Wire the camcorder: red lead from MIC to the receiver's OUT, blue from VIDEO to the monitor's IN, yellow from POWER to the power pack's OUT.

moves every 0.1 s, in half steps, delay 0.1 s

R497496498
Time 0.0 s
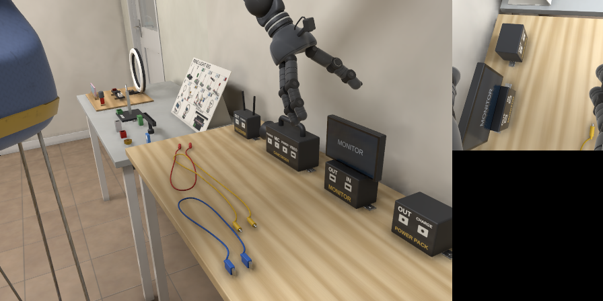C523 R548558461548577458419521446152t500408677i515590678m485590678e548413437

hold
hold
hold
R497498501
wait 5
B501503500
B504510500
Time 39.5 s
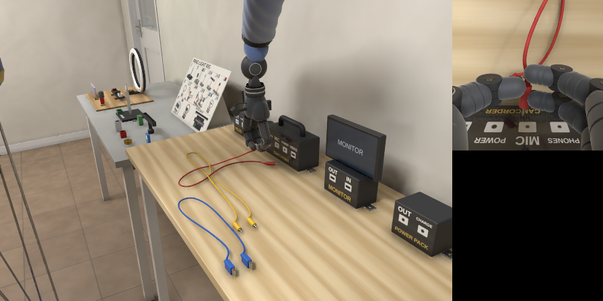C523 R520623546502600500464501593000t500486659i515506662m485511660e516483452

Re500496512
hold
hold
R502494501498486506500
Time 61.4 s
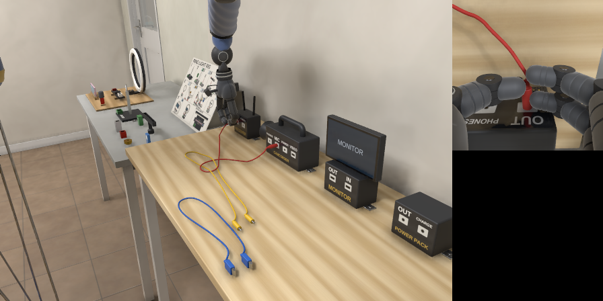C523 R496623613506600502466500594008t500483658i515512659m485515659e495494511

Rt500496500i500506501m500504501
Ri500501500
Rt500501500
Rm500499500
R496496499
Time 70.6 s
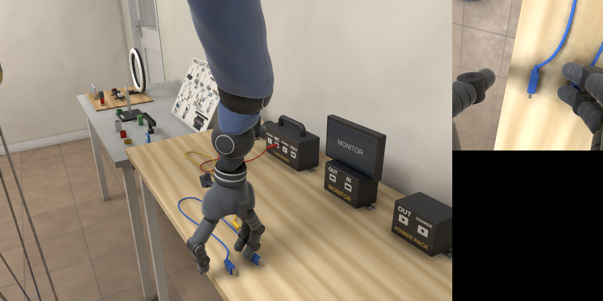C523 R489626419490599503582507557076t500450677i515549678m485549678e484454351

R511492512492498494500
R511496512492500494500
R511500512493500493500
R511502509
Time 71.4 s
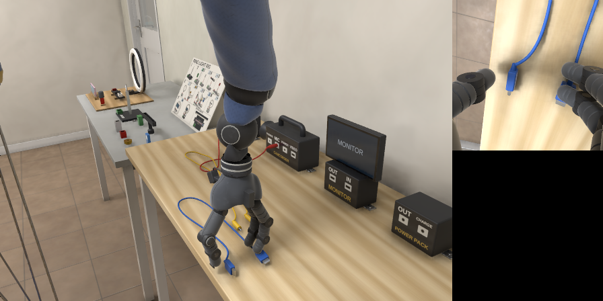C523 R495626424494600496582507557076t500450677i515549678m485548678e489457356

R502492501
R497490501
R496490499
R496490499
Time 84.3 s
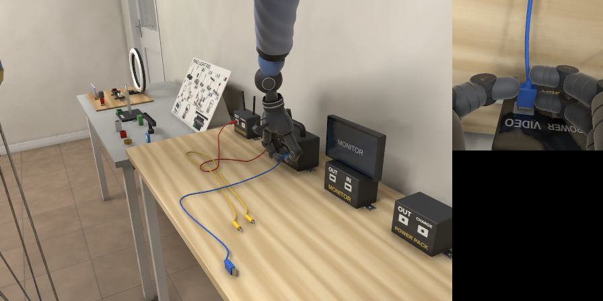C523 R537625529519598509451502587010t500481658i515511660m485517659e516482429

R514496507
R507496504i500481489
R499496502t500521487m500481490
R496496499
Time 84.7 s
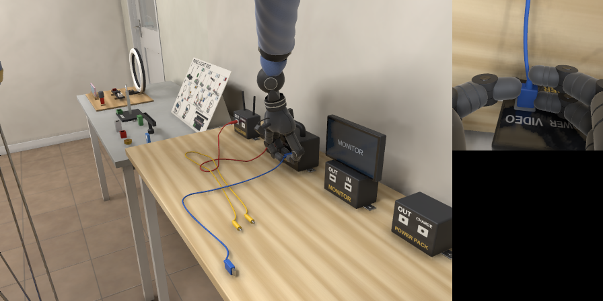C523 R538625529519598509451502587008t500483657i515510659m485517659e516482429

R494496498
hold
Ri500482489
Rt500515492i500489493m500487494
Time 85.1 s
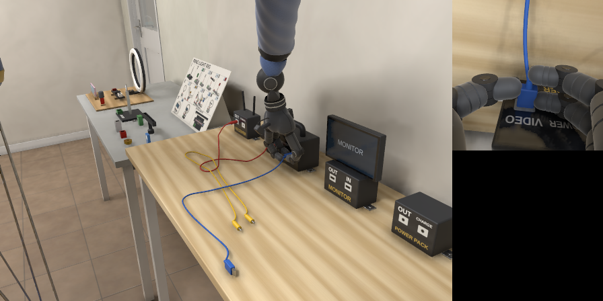C523 R538625529519598509451502587008t500482657i515510660m485517659e516482429

R497496501t500502498i500504498m500498498
Rt500493501i500514501m500506501
Rt500491501i500515500m500508500
Rt500491502i500512501m500508501
Rt500496501i500505500m500504500
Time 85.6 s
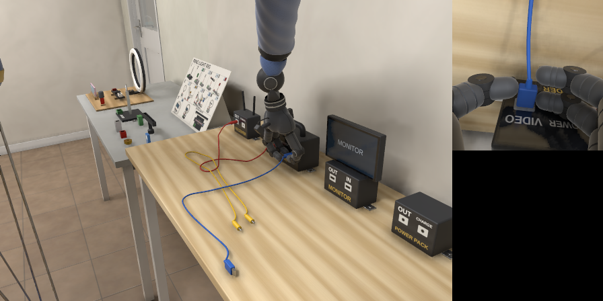C523 R538625529519598509451502587025t500475658i515522660m485523660e516482429

R497492498i500501500m500501500
R489470495t500501499m500499500
R478448490t500498500i500503500m500503500
R452444471504504498500t500490501i500511503m500511503
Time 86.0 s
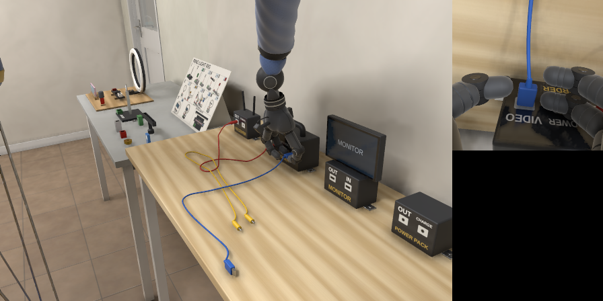C523 R537621529519598509451502587030t500473658i515525660m485525660e516480426

R431454445508512496500t500487509i500519516m500519516e492476428
R429468412515526491500t500482517i500520517m500520517
R438478390523540484500t500487515
R447484377524550482500
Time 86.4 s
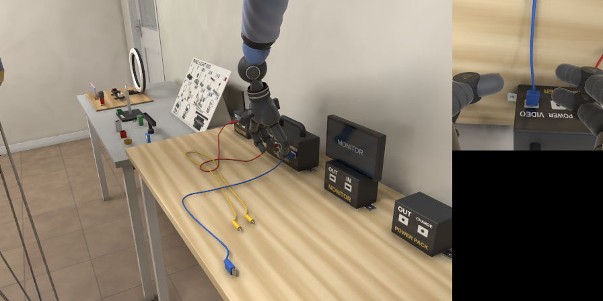C523 R524613515527595514464496593068t500456672i515546676m485546676e512476404

R449486378524552482500
R449488378519554489500i500500501m500500501
R451490379515554495500t500498500
R454492381511552502500t500498500
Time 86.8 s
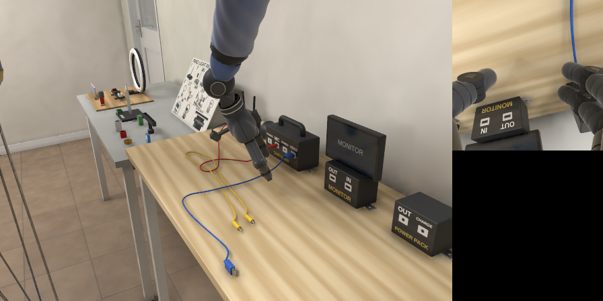C523 R514610489542589515501483599075t500452677i515549678m485549678e505471383

R453496378508552510500
R453498378506552516500
R453502378506552520500e457468426
R455504379504552527500e455468423
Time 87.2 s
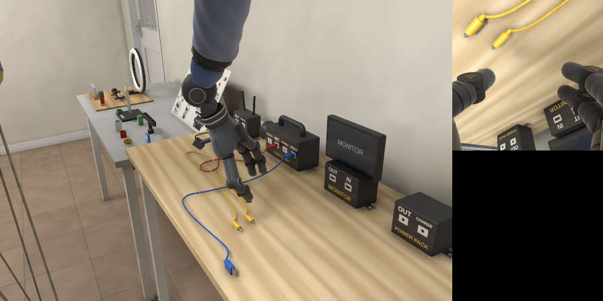C523 R505610462539592505540478589076t500450677i515549678m485549678e497464368

R457508380503552531500e450466424
R458512381502552533500e446464429
R462514386504552534500e444466429
R462518394507548533500
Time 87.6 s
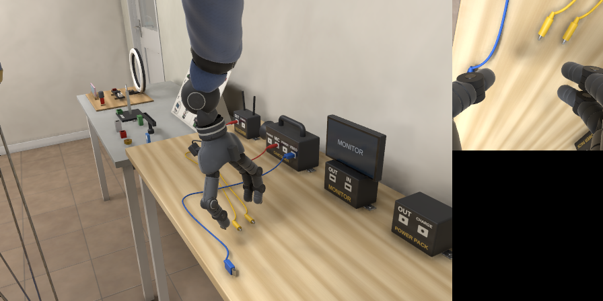C523 R495613437518598497574488566076t500450677i515549678m485549678e485457352

R470520408509542530500
R479528441506526520500
R493532478
R499522497501502503500
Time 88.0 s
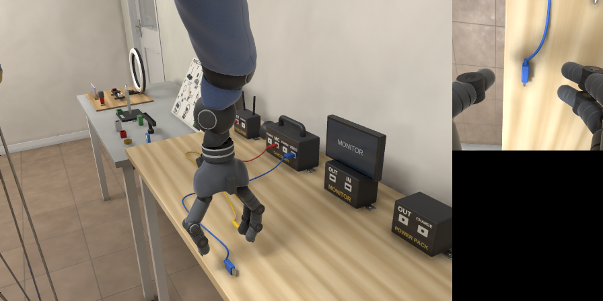C523 R489619421500600500589500545076t500450677i515549678m485549678e480454347

hold
hold
hold
hold
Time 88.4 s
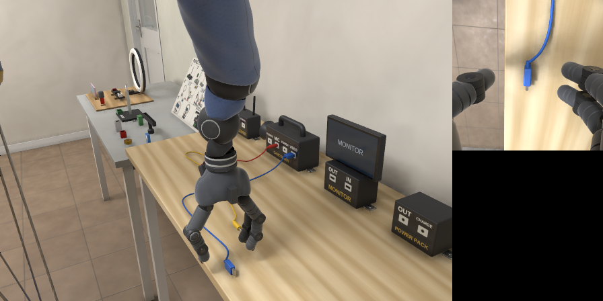C523 R490621421500600500590500545076t500450677i515549678m485549678e481454347

R497498501
hold
R498500503
hold
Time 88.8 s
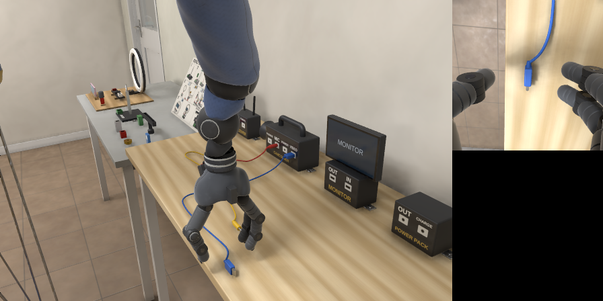C523 R490621421500600500589500545076t500450677i515549678m485549678e481454347

hold
hold
R477498492502500504500
R456500483506500509500
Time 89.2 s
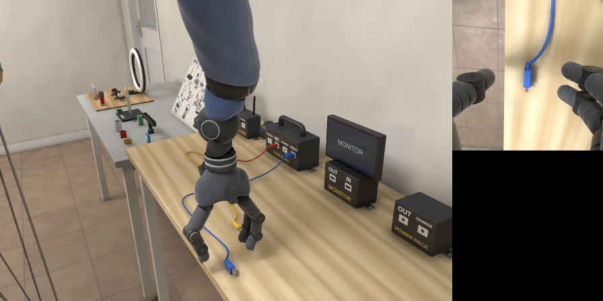C523 R488621420498600500589501545076t500450677i515549678m485549678e481454347

R445500478508500513500e476488475
R443500474510500514500
R448500478508500513500
R457504481508500510500
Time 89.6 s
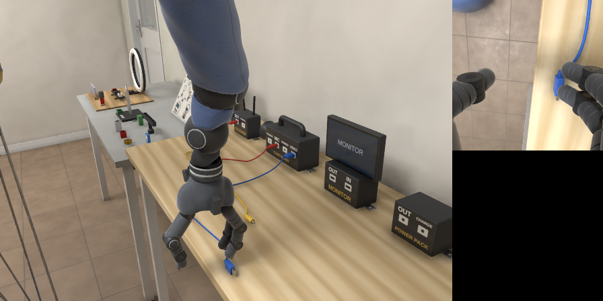C523 R476622416489599506589507545076t500450677i515549678m485549678e476451342

R475512491
R492520497
R499520502
R502516501501500498500
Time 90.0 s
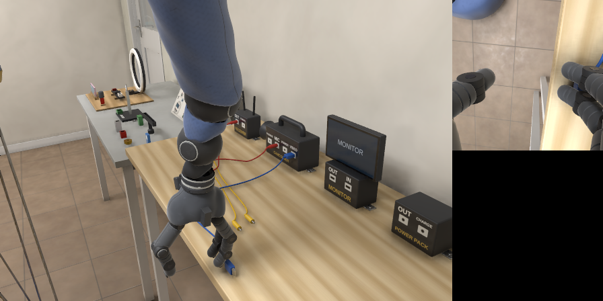C523 R473626414487599508589508545076t500450677i515549678m485549678e477452343

R502504504498500496500
R506496506494500494500
R508490510492500494500
R509490508491500496500
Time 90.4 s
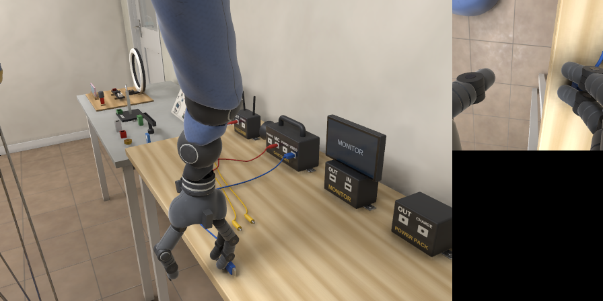C523 R475626415490599505589506545076t500450677i515549678m485549678e479453345

R511490509491498496500
R512494510492498494500
R514498512492500494500
R514500512492500497500
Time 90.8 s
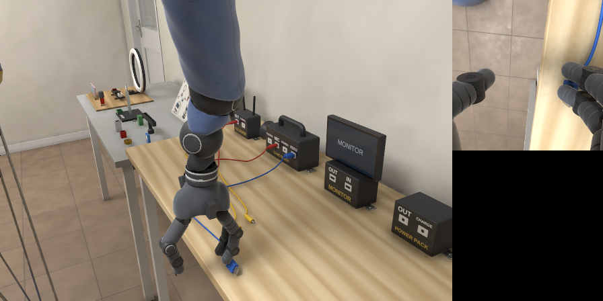C523 R478626417493600499589506545076t500450677i515549678m485549678e482454348

R513500509
R512502508498500499500
R510504507498500499500
R508502506
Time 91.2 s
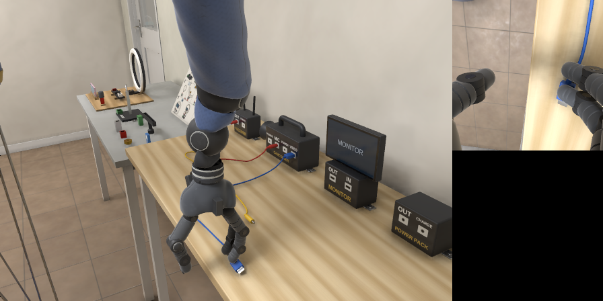C523 R481626419494600497589507545076t500450677i515549678m485548678e485456351

R505496503
R502492501
R498490499e492500490
R496490499
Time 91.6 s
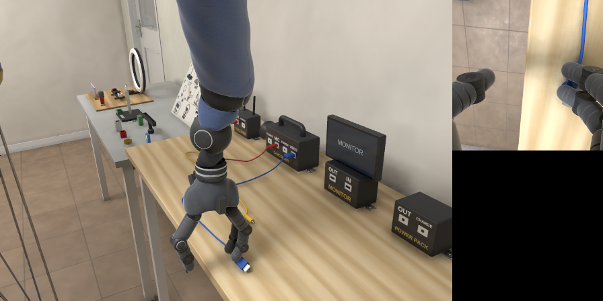C523 R482626419494600497589507545076t500450677i515549678m485548678e484456351

R496490499
R496490499
R497490501
R499490502
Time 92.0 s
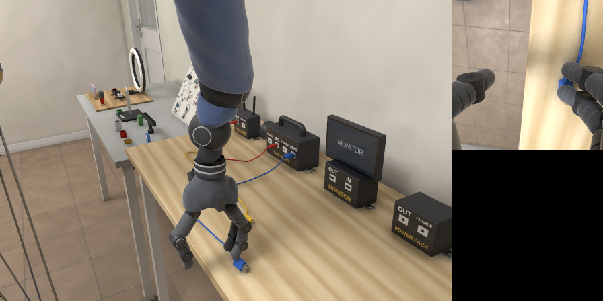C523 R482624419494600497589507545076t500450677i515549678m485548678e483456349

R505486503
R513484506
R527498510502500497500
R536514511503500492500t500504497i500496497m500496496
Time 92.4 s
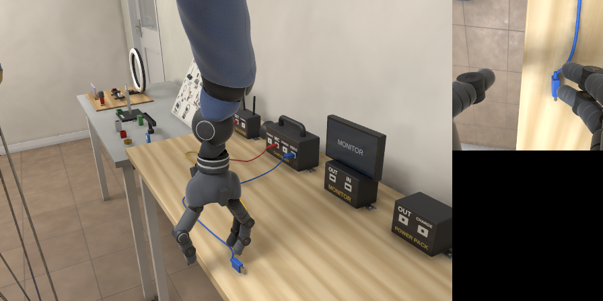C523 R485622421495600497589506545076t500450677i515549678m485548678e483455349

R535520509504500491500t500510490i500488485m500488484
R529516507504500493500t500512484i500487483m500487482
R518510505503500495500t500512485i500489486m500489487
R509504504t500509491i500491494m500491495
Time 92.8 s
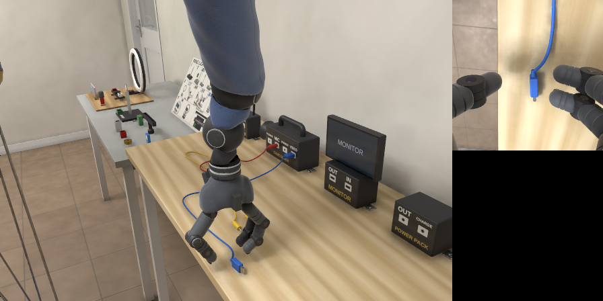C523 R492627422499600500589501545048t500463662i515534662m485534661e485457351

Ri500497498m500497499
Rt500503499i500496500m500496500
Rt500500503i500499500m500499500
Rt500499504i500494498m500494498
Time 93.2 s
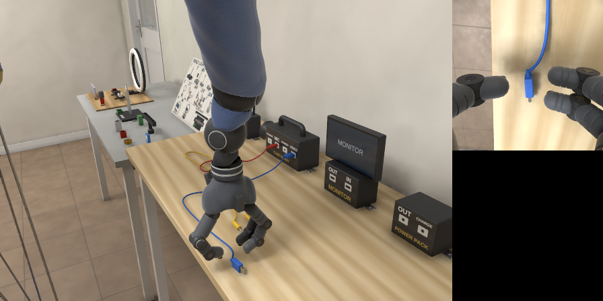C523 R493627423500600500589500545037t500469659i515529660m485529660e485457351

Rt500501500i500498500m500499500
Rt500503498
Ri500501501
R498496499
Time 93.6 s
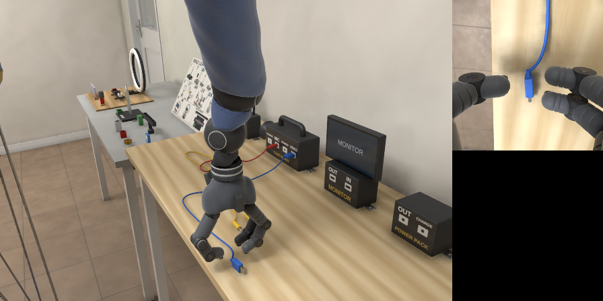C523 R493627423500600500589500545034t500471659i515527660m485527660e485457351

hold
hold
hold
R481492485502496504500t500492501i500509502m500509502
R464486471506492509500t500489508i500517515m500517515e472488470
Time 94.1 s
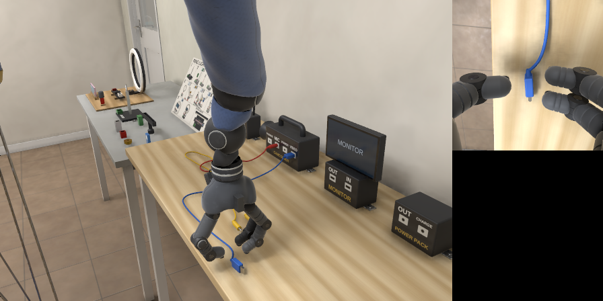C523 R491626421499600500589501546037t500470659i515529660m485529661e484456350

R453482462508490513500t500481518i500516516m500516516
R450482460509488515500m500509511
R455484463507490514500i500506505m500506505
R465486472507492512500
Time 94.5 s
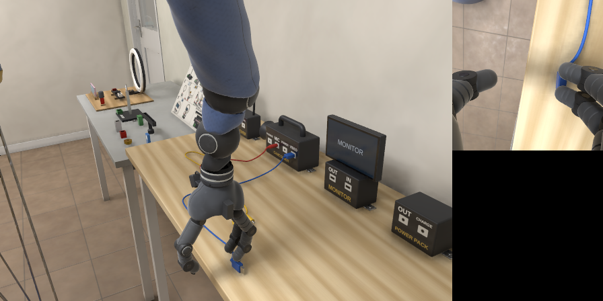C523 R482623413489599505584506553072t500451677i515546677m485546676e477451343

R480492487
R493496496t500500499
R497498501499500502500
R499500502
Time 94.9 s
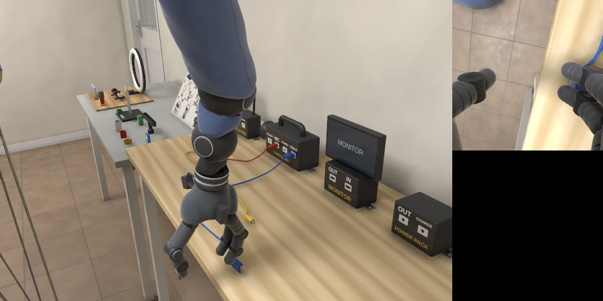C523 R479622411486599507583508555075t500451677i515548678m485549678e475449341

R499510502
R498518499
R498518499501500498500e511512509
R500514500502500497500e503512502
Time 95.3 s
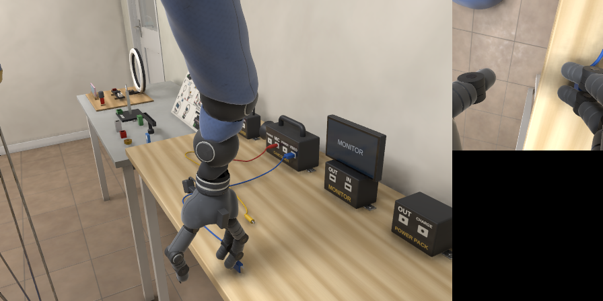C523 R479626411486599507583508555076t500451677i515548678m485549678e477451343

R504506505499500494500
R504496508494500494500
R506490509492500494500
R508490510492498494500
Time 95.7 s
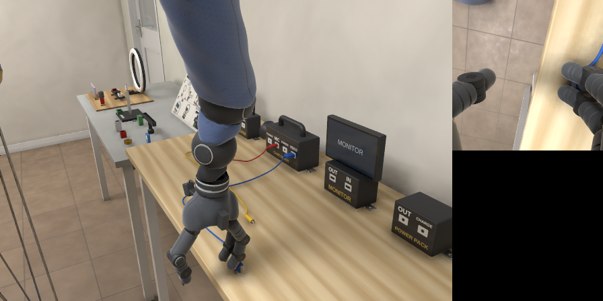C523 R481626412490599504583506555076t500451677i515548678m485549678e478452344

R511492512492498494500
R511494512492500494500
R511496512492500494500
R511498512493500496500
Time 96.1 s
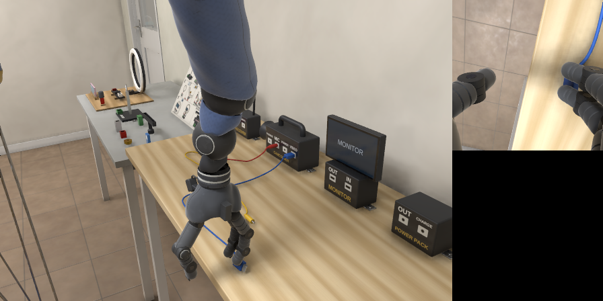C523 R484625415493600498583506555076t500451677i515548678m485549678e481454347

R512500510494500498500
R512498510494500501500
R512496510495500504500
R512498510497500505500i500498500
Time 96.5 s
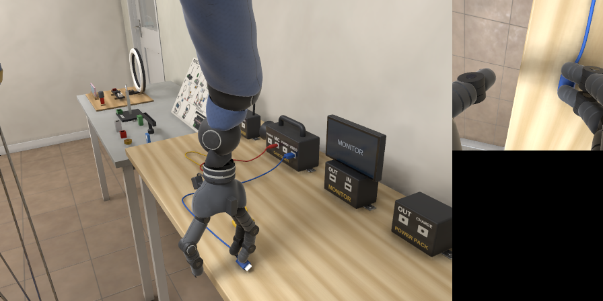C523 R487625417493600495583509555076t500451677i515548678m485549678e484456351

R510500507t500505499i500494499m500496500
R506502506498500503500t500511498i500490499m500491499
R502504504t500523496i500482496m500482498
R502506504t500524494i500482494m500481497
